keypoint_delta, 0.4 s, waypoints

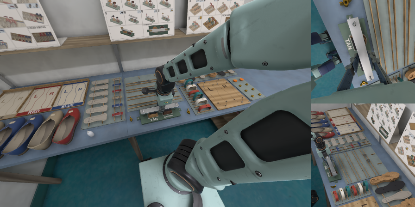R 26 480 373, -6 97 24, -24 -24 94, 32. Base. Camera 552, 0 77 64, 100 0 0

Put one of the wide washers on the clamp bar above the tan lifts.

R500498500503503485496496513
